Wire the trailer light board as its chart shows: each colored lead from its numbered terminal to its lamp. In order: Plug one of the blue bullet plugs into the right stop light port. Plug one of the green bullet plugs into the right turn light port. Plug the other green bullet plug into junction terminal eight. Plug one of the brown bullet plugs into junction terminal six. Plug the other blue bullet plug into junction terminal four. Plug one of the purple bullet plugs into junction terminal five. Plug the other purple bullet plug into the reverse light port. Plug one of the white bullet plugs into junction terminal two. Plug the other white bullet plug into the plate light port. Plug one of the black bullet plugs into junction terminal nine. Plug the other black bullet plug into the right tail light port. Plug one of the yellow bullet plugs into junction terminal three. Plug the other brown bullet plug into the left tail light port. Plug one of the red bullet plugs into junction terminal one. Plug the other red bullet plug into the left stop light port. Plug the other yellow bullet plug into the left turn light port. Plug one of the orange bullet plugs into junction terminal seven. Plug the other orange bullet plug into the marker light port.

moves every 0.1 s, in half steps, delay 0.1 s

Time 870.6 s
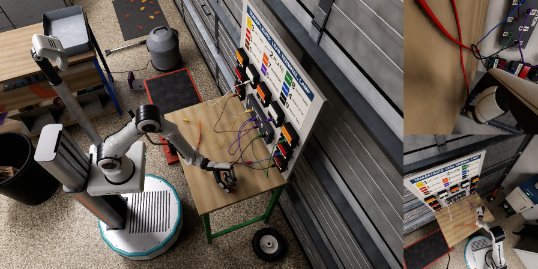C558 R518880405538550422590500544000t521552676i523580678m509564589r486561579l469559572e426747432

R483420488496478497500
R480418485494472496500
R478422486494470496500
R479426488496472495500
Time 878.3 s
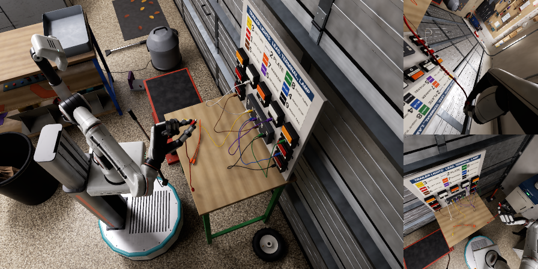C558 R473734415588473539459500591000t521552676i523580678m509564589r486561579l469559572e360724430

R496516555
R505540547
R513564536499498503500
R520580532495494509500
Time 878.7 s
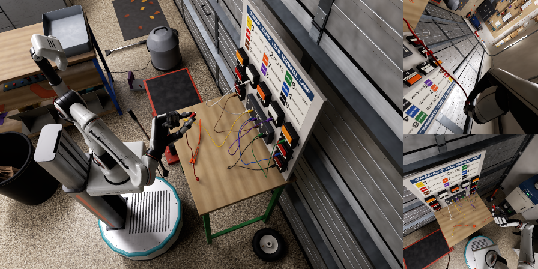C558 R473740426588473539459500591000t521552676i523580678m509564589r486561579l469559572e354725435

R524588535494492514500
R524588541493494517500
R523588549491496518500
R523582553489498519500
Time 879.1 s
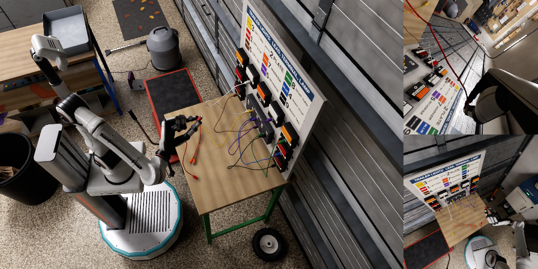C558 R479759435588482544456500590000t521552676i523580678m509564589r486561579l469559572e357724430

R524580555490500520500
R528578558490500520500
R529578559490498520500
R527576560490498520500
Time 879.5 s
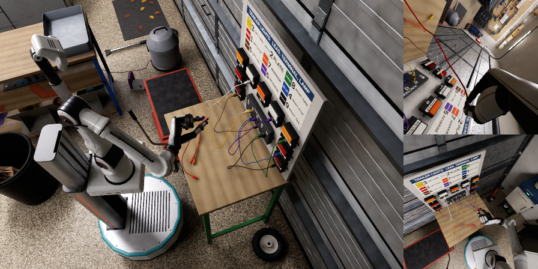C558 R485777447589497545455500589000t521552676i523580678m509564589r486561579l469559572e360724427

R527576560490500520500
R528576562490500520500
R528576562490500520500
R528574562490500520500
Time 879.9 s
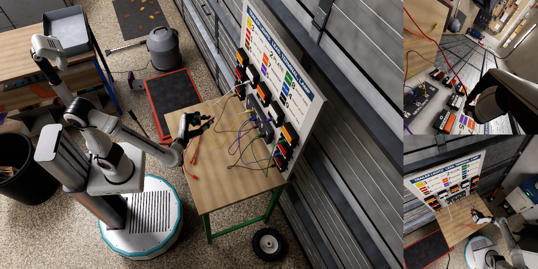C558 R492795461589512545455500589000t521552676i523580678m509564589r486561579l469559572e366723424

R528574562490500520500
R529572564490500520500
R530570568490502520500
R529570570492506520500
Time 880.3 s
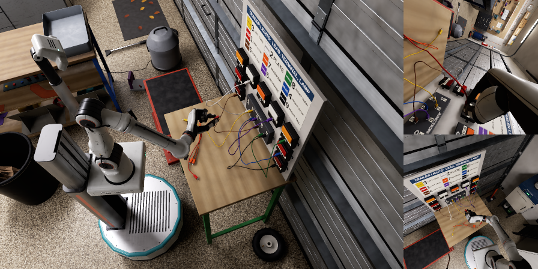C558 R498812475586528543456500590000t521552676i523580678m509564589r486561579l469559572e377724423

R529568570492506520500
R532564571493506517500
R537562573494508514500
R542556573494508512500
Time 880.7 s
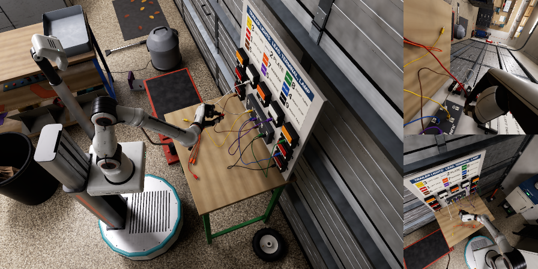C558 R506827491584542536461500592000t521552676i523580678m509564589r486561579l469559572e389726427

R549550574497506508500
R557540572500506504500
R563530570500506504500
R559520563499504503500
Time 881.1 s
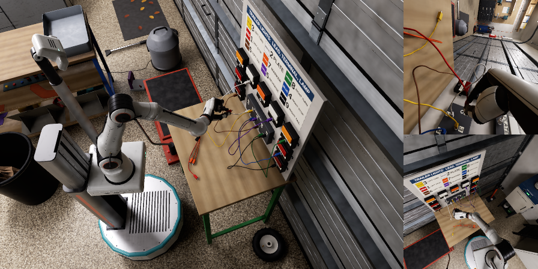C558 R518838507583548530466501594000t521552676i523580678m509564589r486561579l469559572e403732434

R555516554
R551514542502502499500
R547512533t502521493
R540510523
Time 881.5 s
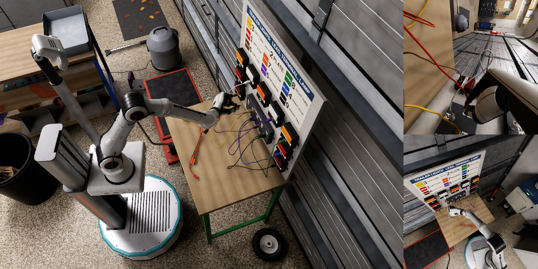C558 R530842518583549528468501595000t521552676i523580678m509564589r486561579l469559572e413739441

R533506513
R518502505
hold
hold
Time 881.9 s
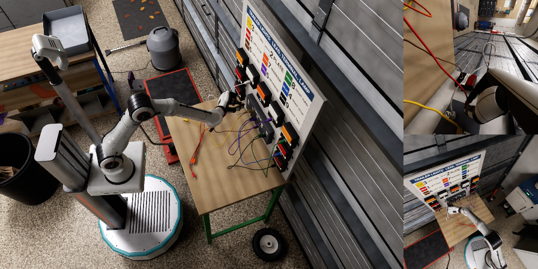C558 R536844521583549528468501595000t521552676i523580678m509564589r486561579l469559572e419744444

hold
R499500498
hold
R498498496
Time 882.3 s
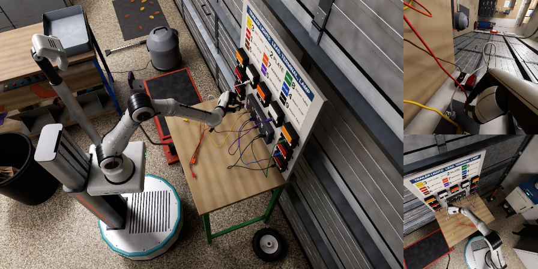C558 R536844521583549528468501595000t521552676i523580678m509564589r486561579l469559572e419744444

hold
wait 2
R499498498
R504496500501498502500
R512494501501496502500
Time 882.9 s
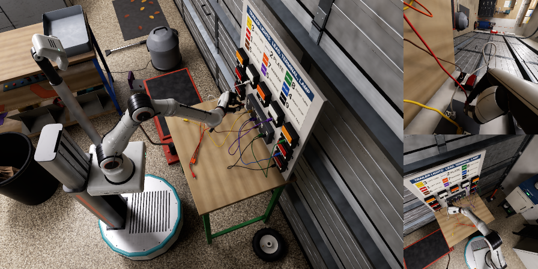C558 R536844521583549528468500595000t521552676i523580678m509564589r486561579l469559572e419744444

R516494501501496502500
R512494501499496503500
R510494502
R507496501
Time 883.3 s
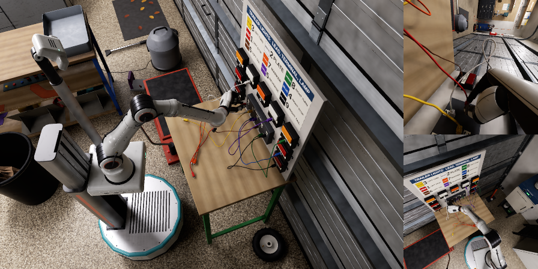C558 R539844522581550530465500594000t521552676i523580678m509564589r486561579l469559572e422746444

R504498500502500499500
R504496500
R505496502
R505496502
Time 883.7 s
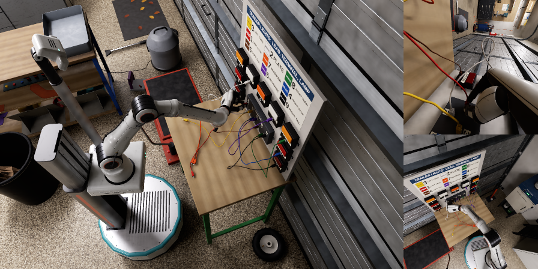C558 R540843522581550531465500594000t521552676i523580678m509564589r486561579l469559572e423747444

hold
hold
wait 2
R503498501t502523492i504477491
R505498502t503524491i505476490
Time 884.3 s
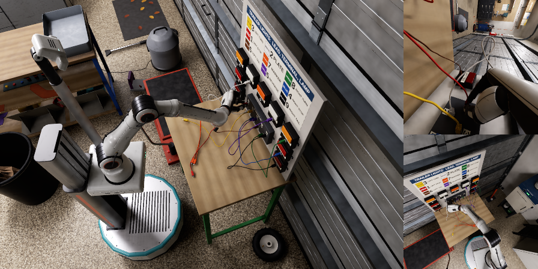C558 R541843522581550531465500594000t521552676i523580678m509564589r486561579l469559572e423747444

R508498503
R510500502i504475490
R510500502
R512500503
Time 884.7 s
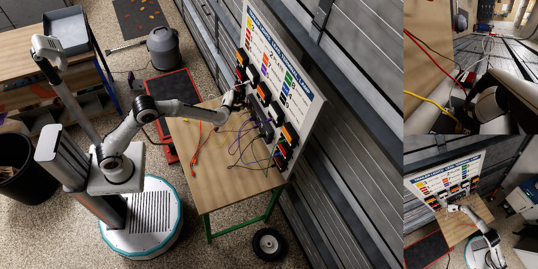C558 R541843522581550531465500594000t522553676i525580678m509564589r486561579l469559572e423747444

R515500504
R515500504
R511498504
hold
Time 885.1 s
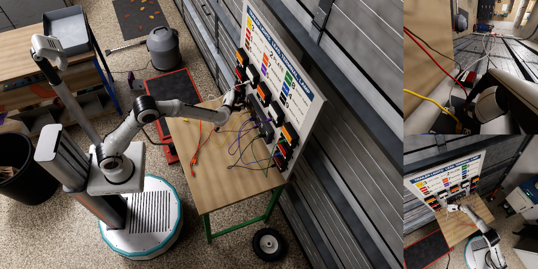C558 R542843523581550531465500594000t521553676i524580678m509564589r486561579l469559572e424748444

R510498502
hold
hold
R504498500
